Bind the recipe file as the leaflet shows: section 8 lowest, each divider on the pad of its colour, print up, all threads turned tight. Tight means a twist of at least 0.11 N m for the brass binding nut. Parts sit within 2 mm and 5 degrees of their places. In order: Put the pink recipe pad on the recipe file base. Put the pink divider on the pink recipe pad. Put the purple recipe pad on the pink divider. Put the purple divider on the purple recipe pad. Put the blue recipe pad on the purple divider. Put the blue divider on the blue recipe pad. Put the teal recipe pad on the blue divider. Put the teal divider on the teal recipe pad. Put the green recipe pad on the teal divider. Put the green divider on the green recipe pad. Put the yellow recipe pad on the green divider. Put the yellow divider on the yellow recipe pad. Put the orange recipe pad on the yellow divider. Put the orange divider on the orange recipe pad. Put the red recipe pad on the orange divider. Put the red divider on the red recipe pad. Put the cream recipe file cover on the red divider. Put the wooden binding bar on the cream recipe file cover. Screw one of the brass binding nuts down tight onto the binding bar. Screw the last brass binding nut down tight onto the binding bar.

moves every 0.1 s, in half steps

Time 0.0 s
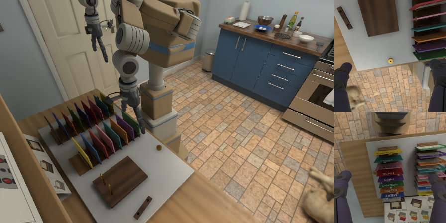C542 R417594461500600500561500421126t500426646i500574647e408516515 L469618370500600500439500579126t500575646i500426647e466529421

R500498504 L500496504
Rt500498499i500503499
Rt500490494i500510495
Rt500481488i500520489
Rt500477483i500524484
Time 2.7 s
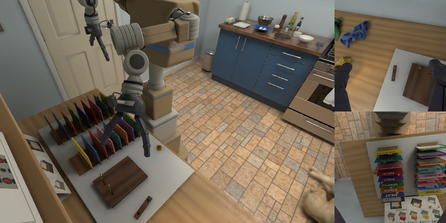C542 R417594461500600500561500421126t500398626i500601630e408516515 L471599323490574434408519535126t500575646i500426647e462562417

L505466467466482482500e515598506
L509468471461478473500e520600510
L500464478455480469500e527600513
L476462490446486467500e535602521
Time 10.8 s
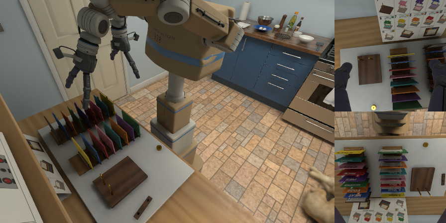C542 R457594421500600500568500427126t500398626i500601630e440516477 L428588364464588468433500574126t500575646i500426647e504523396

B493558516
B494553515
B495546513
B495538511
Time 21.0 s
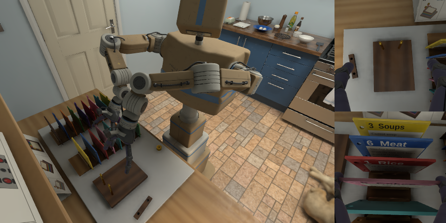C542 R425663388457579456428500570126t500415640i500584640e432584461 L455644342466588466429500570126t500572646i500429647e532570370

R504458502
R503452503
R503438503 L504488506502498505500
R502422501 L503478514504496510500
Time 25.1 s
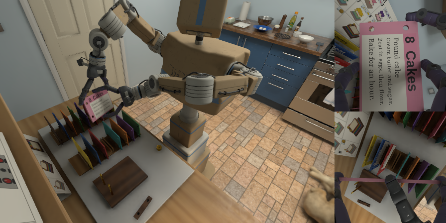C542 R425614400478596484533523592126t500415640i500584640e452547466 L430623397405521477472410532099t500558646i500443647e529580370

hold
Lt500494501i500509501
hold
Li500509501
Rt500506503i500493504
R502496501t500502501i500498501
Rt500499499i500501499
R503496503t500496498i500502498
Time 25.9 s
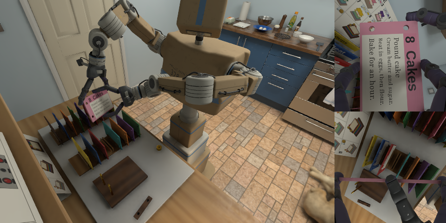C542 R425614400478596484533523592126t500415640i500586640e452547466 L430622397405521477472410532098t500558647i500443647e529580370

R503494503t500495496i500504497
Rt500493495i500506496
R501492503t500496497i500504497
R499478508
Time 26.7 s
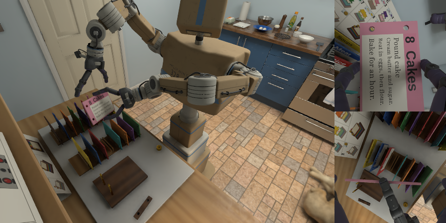C542 R422607405477596483531524592126t500408635i500591635e452544471 L431625393406526478468412535098t500558647i500443647e531579367

R481534553504470517500 L541538411486508466500
R476542553504462521500 L548542399485508462500
R471544555504460521500 L550544393484508461500
R468542556506458522500 L550546393482510458500
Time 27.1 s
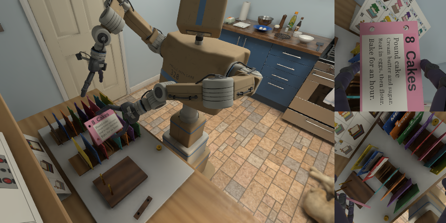C542 R416616416469593479504523597126t500408635i500591635e442544485 L441634373414547479449427546098t500558647i500443647e542574357

R467542556506458522500 L547548396480510453500
R467542556504460521500 L543548405479510450500
R467542556504460521500e453536563 L537546420478510448500
R466542557504460521500e448552565 L529544439476510447500
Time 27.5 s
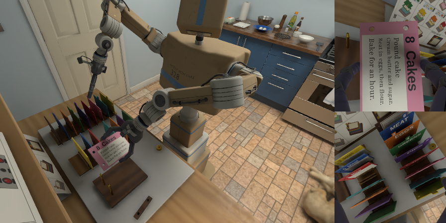C542 R409625427462588471471518594126t500408635i500591635e433548499 L450646352433571476433456560098t500558647i500443647e545572356

R464542557504460523500e452560571 L520538456476510447500
R467544556504460523500e457568573 L516534472479508450500e435518558
R469544554506462522500e464572574 L512530481481508456500
R472548547505466519500e470580570 L511528489486506471500
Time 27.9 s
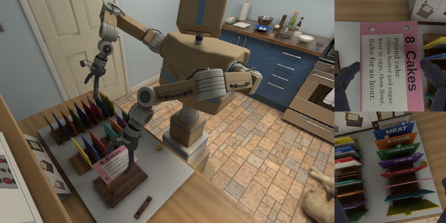C542 R401635438458582462443508582126t500408635i500591635e423562515 L454655344460586469428492569098t500558647i500443647e534573366

R478556538504470517500e477578562 L506526496493502484500
R484564528504478512500e485570543 L505524498498500495500e484532507
R490568520503486510500e486568529 L505522498e490532498
R496558509 L505518498
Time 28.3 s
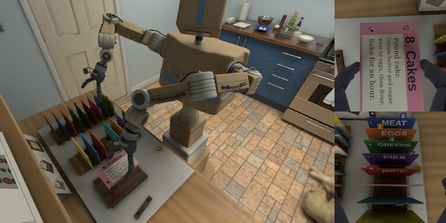C542 R396649444457579457429500571126t500408635i500591635e419577525 L454660343466588467429499570098t500558647i500443647e530579369

R500544504499498502500 L504512500
R504524502 L506506502
hold
hold
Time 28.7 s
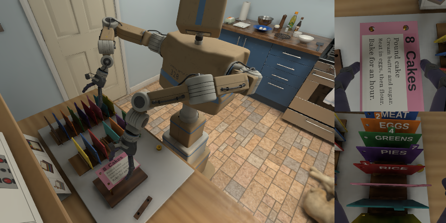C542 R396655445457579456429500570126t500408635i500591635e419582526 L454663344466588466429499570098t500558647i500443647e530580368

hold
hold
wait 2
R503496497 L503496499
hold
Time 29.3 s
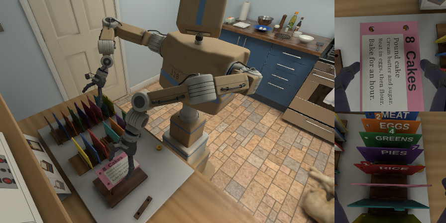C542 R396655444457579456429500570126t500408635i500591635e419582526 L454662343466588466429499570098t500558647i500443647e530580368

R504496500 L504498500
hold
hold
R504508500 L504498500
R504522500 L505500498
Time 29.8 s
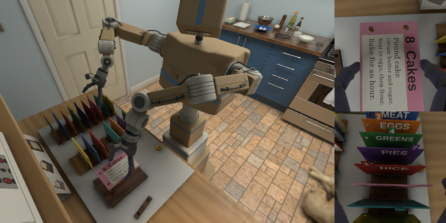C542 R396656445457579456429500570126t500408635i500591635e418582526 L454663343466588466429499570098t500558647i500443647e530580368

R504534500500498500500 L505506498
R504540502 L504508500
R504536502 L504510502
R504524502 L504508502
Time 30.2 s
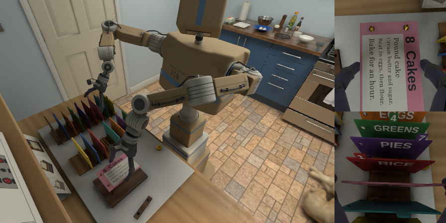C542 R396664444457579456428500570126t500408635i500591635e418586525 L454665343466588466429499570098t500558647i500443647e530581368

R504512502 L504504500
hold
hold
hold
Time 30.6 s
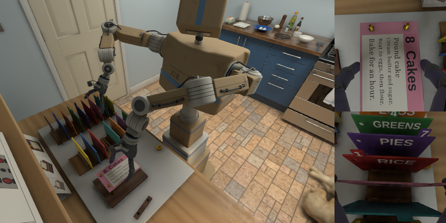C542 R396666445457579456428500569126t500408635i500591635e417587525 L454666343466588466429499570098t500558647i500443647e529582368

Rt500512508i500489508 L504508502
R503496499 L504522502
Rt500503502i500498502 L504534502
Rt500503501i500494502 L504540500
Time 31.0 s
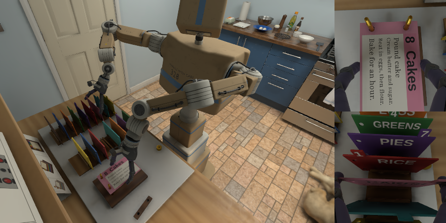C542 R396666445457579456428500569126t500415640i500587639e417587525 L454672343466588466428499570098t500558647i500443647e529585368

R503498499t500506503i500489505 L504544502e493546501
Rt500507503 L504542502e494550498
Rt500507504i500490505 L506534500e498542499
L504524500e495534502
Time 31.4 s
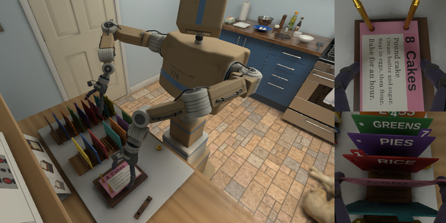C542 R396666444457579456428500570126t500417641i500585640e417587525 L454680343466588466428499570098t500558647i500443647e528594368

Ri500489505 L504512500e496516505
Le494508504
L504500500500500500500
hold
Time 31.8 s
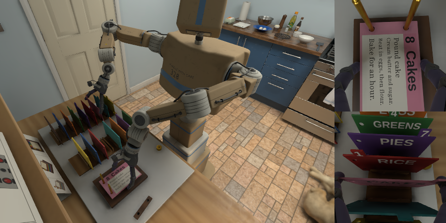C542 R396666445457579456428500569126t500416641i500584640e417587525 L454681343466588466429500570098t500558647i500443647e528595368

hold
R503484499 Lt500496500i500507501
R503468499 Lt500499500i500502500
R503456499 L504498502t500501500i500499500
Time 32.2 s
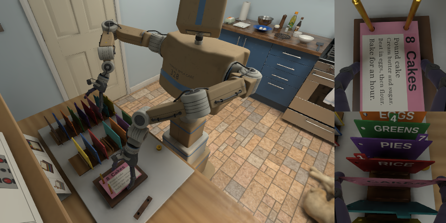C542 R396662444457579456428500569126t500416641i500584640e418586525 L454681343466588465428500570099t500559646i500443647e528595368

R504450500 L506494502t500503500i500496500
R502438501 L506478500t500505500i500494500
R503426499 L504454500t500509501i500486500
R504412500 L504424502t500508500i500489500
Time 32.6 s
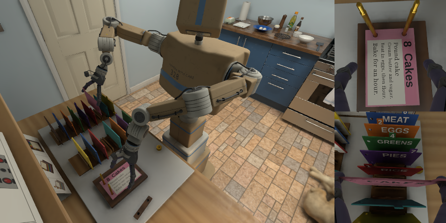C542 R396649444457579456428500569126t500416641i500584640e419581527 L454675343466588466429499570118t500567647i500432647e529592367

R504404500 L505402504501500503500t500507500
R507402494501504498500 L502386512504498510500t500503499
R512408486500510496500 L501388524510496519500
R524424462498522488500e511430440 L500400537515492532500
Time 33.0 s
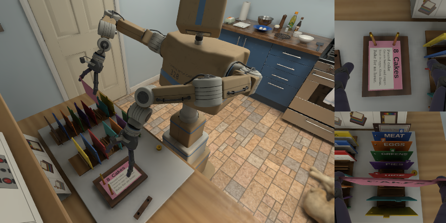C542 R397630442457580457432503573126t500416641i500584640e421572526 L454652347457585469428489568126t500571646i500429647e534578363

R536444443497536481500e521414407 L497410549519490542500
R546462430496546477500e530416389 L496422552522490546500
R550470425495550474500e537430383 L496428557522490548500
R549474427494552472500e543444388 L495432561522490548500
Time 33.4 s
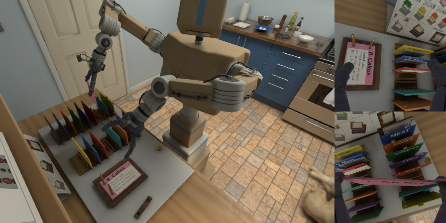C542 R406623428460586469461515591126t500416641i500584640e427555504 L452636358433570476432455559126t500571646i500429647e546573354

R546476428493552474500e547458394 L492434562522490548500
R547476426493550474500e549474397 L489440569522490548500
R547476426493548474500e555482402 L487448579522490548500
R544478429493546475500e555492408 L479462593521490545500
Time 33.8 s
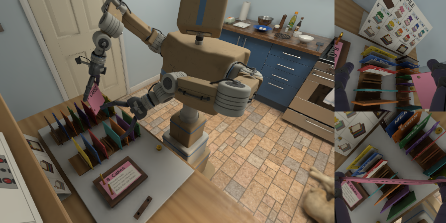C542 R416618412468592479501522597126t500417641i500584640e439548483 L448623373414546479449426544126t500571646i500429647e549575351

R541478437494544478500e554500416 L474478606518490542500
R534482449495536481500e551504428 L467494612512492533500
R527486459495530485500e541508441 L465504607509494525500
R520488472496520490500e528512457 L464500578506496517500
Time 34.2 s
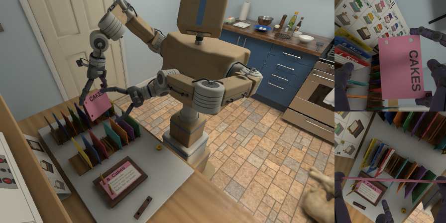C542 R423615401476596484529523593126t500417641i500584640e450548468 L440622395407528478465413535126t500571646i500429647e535582362

R514492482497514492500e519512469 L462494545504498510500
R510494491e509508482 L465494516502500505500
L469498502
R504498502 L474502496
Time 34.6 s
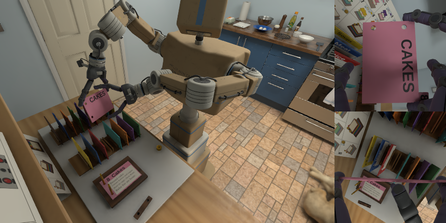C542 R424615399477596484534523591126t500417641i500584640e452549465 L432622398406525477468411533126t500571646i500429647e529583368

L478502495
R501498503500500500500 L490500498
hold
hold
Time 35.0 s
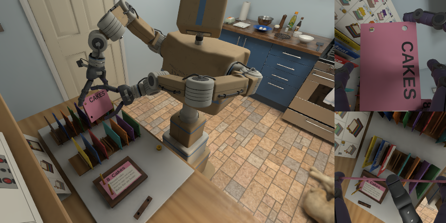C542 R424615399478596484534523591126t500417641i500584640e452549465 L430622397406525477468411533126t500571646i500429647e529582369

hold
hold
hold
R503498503
R505498504
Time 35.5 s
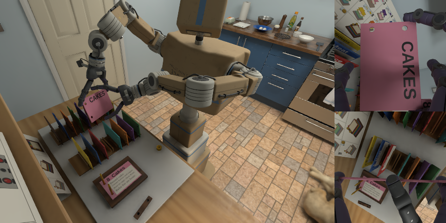C542 R424615400477596484534523591126t500417641i500584640e452549465 L430622397406525477468411533126t500571646i500429647e529582369

R505498504
hold
hold
L502498501499502502500t500494500i500506500
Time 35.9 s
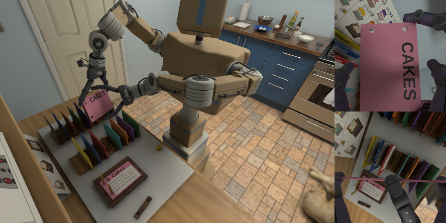C542 R424615400477596484534523591126t500417641i500584640e451549465 L430622397406525477468411533126t500571646i500429647e529582369

L501500503500504504500t500487500i500512500
Lt500488500i500511500
L502498501t500500501i500501501
Lt500499501i500506501
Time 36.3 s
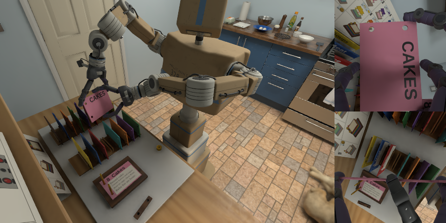C542 R424615400477596484534523591126t500417641i500584640e451549465 L429623397405524479470411534104t500560646i500439647e529581369

Lt500502500i500504500
L504496502t500498499i500502499
Lt500497499i500496499
Lt500498500i500503500
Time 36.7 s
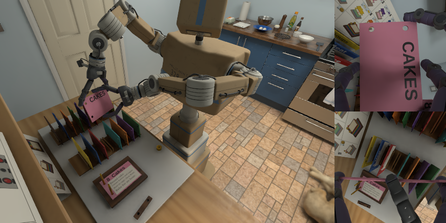C542 R424615400477596484534523591126t500417641i500584640e452548465 L429623397405524479470411534102t500559646i500440647e529581369

Lt500495501i500510501
hold
Lt500495500i500509501
Li500509501
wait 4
L501496503
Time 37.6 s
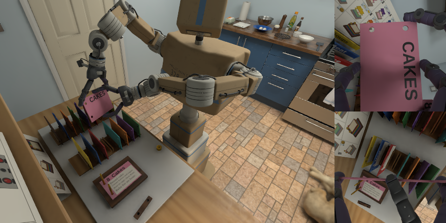C542 R424615400477596484534523591126t500417641i500584640e452548465 L429623397405524479470411534098t500557646i500442647e529581369

hold
L503496503
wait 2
Rt500503501i500494503
Rt500499500i500500501
R501496503t500498498i500502498
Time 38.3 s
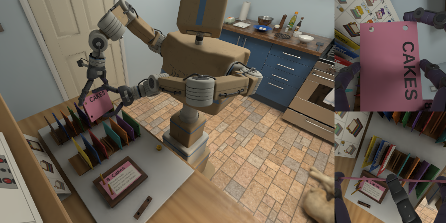C542 R424615400477596484534523591126t500416641i500585640e452548465 L429623397405524479470411534098t500557646i500442647e529581369

Rt500496497i500504497
R503494503t500492494i500507495
R503492503t500493495i500507495
R498478510t500496497i500503498
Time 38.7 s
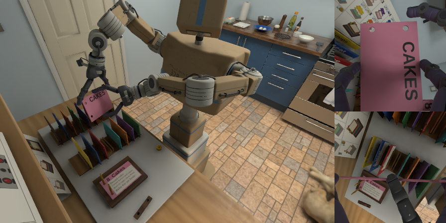C542 R424614400478596484534523591126t500409635i500591636e452548465 L429623398405524479470411534098t500557646i500443647e529581369

R493464517 L505498498499500497500
R491464527e511478515 L511506483497500492500
R496476531500498500500 L520514461495502487500
R513502527502488505500 L532524433490506477500
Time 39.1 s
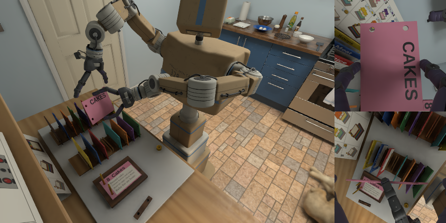C542 R422608405477596484533523591126t500408634i500592635e453544470 L431625394406528479466413536098t500557646i500443647e531581366

R531528515504476512500 L541534409485508468500
R540542508505464519500 L549542397483508463500
R542544508506456522500 L550542393484508461500
R541544510506454522500 L549542395482508458500
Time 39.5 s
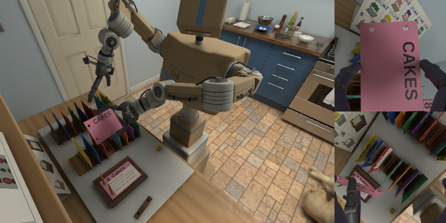C542 R429616407470593481507523597126t500408634i500592635e449543475 L440634373415549480448429548098t500557646i500443647e542576356

R539544510506452522500 L546544398481508456500
R539546510506450522500 L543546405479510450500
R537544509506452522500 L538546418478510448500
R537544511506452522500 L529542439478510448500
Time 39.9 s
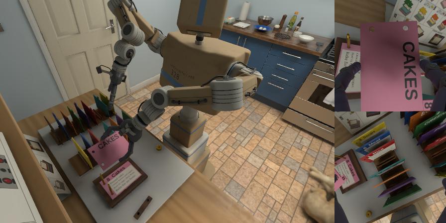C542 R436626408462588472469516594126t500408634i500592635e448543476 L450645352435572476432459561098t500558646i500443647e545573355

R537546511506454522500 L519538458478510448500
R535546510505458519500 L513534473479508450500
R530548510504462517500 L512530481481508458500
R523548507503468514500 L508526490485506472500
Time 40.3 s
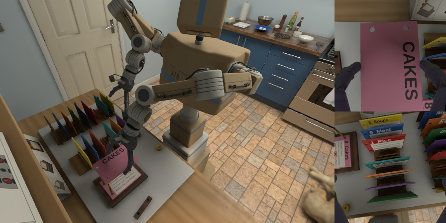C542 R443637410460584463439506579126t500408634i500592635e449545472 L454654344462587469428493569098t500558646i500443647e533574367

R520552504502476512500 L505526498491502485500
R514554503501484507500 L504524500
R512556503502490505500 L504520502
R507550503 L502516501500500500500
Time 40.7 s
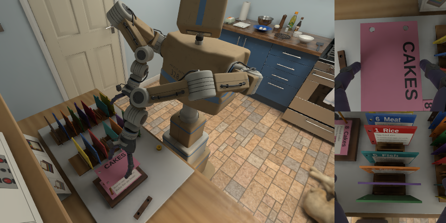C542 R446649410460582459429500570126t500408634i500592635e449552464 L454659343467588466429501570098t500558646i500443647e529578370

R504538502 L504514502e494524498
R503522503
hold
hold
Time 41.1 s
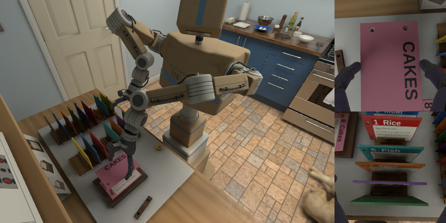C542 R446654410460582459429500570126t500408634i500592635e449556461 L454662343467588466429501570098t500558646i500443647e529580370

L503498503
hold
hold
R500498500
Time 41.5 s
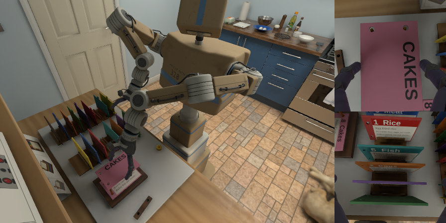C542 R446654410460582459429500570126t500408634i500592635e448556461 L454662343467588466429501570098t500558646i500443647e529580370

hold
R502496501
L504496502
hold
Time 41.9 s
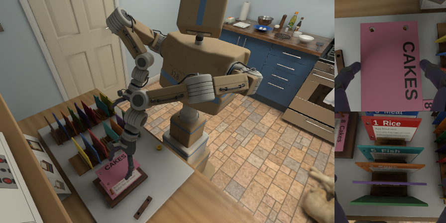C542 R446654410460582459429500570126t500408634i500592635e448556461 L454662343467588466429501570098t500558646i500443647e529580370

hold
R502510501 L504498502
R502524501 L504500502501498498500
R502536501500498500500 L502506501
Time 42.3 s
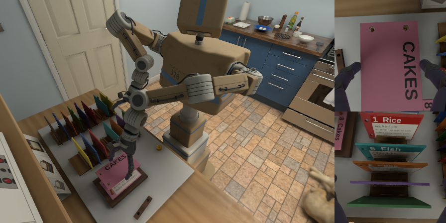C542 R446658410460582459429500570126t500408634i500592635e448558459 L454662343468589466428501569098t500558646i500443647e528581370

R503540503 L502512501
R503536503 L504514502
R504526502 L504512500
R504512502 L504506500
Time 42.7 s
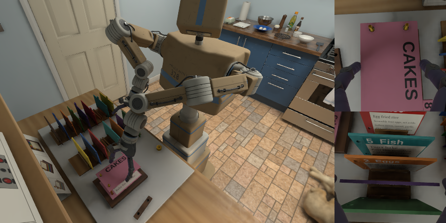C542 R446665410460582459428500570126t500408634i500592635e447564456 L454665343468589466428501569098t500558646i500443647e528583370

hold
R501498503
hold
Rt500507505i500493505 L503500503
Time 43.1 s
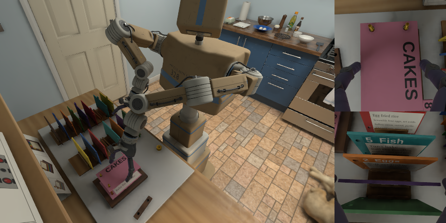C542 R446666410460582459428500570126t500408635i500592635e447565455 L454666343468589466428501569098t500558646i500443647e528583370

R501498503t500502502i500497502 L504508502
R500498504t500505503i500492504 L504520502
R500498504t500506504i500494504 L504532502
Ri500496503 L503540503
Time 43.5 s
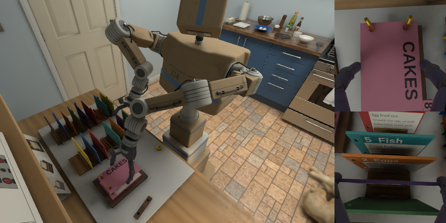C542 R445666411460582459428500570126t500414639i500585639e447565456 L454671343469589466428501569098t500558646i500443647e527586370

Rt500500499i500501499 L503544503e494546498
Rt500502500i500495502 L503544503
Rt500505502i500490504 L504536502
Rt500506504i500490505 L504524502
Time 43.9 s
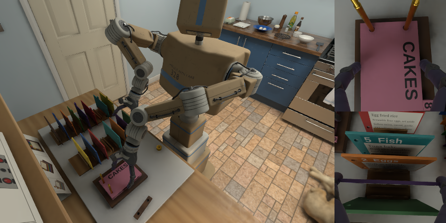C542 R445666411460582459428500570126t500415639i500584640e446565456 L454680343469589466428501569098t500558646i500443647e526594371

Rt500505503 L504512502
hold
R502498501
Lt500494501i500507500
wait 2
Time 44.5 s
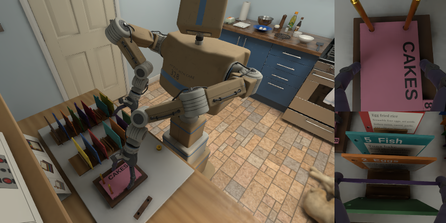C542 R445666411460582459428500570126t500415639i500584640e446565456 L454681343468589466428501570098t500557646i500443647e526595371

R502484501 L504498502t500496501i500506501
R502470501e504476512 Lt500499500i500502500e500514500
R502458501 L504496502t500501500i500499500
R504452502 L504492502500500500500t500503500i500497500
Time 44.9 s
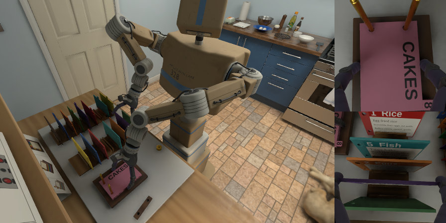C542 R445661410460582459428500570126t500415639i500584640e447560458 L454681343468589466428501570100t500558646i500442646e527596370

R503440503 L504476502t500505500i500495500
R501424503 L504452502t500510500i500487500
R502408501 L503422503i500489500
R500398500499504497500 L502396505501500503500t500508500
